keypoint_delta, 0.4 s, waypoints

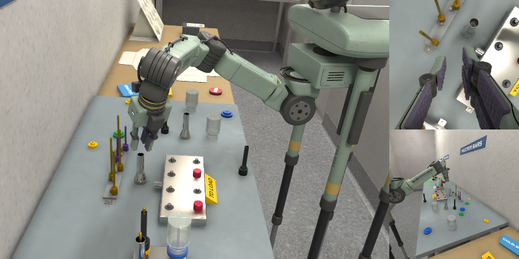R -97 527 897, -20 93 32, 85 0 53, 22. Base. Camera 715, 3 47 88, 100 -7 0

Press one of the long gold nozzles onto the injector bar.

R464505528466491458432490489 B499500500
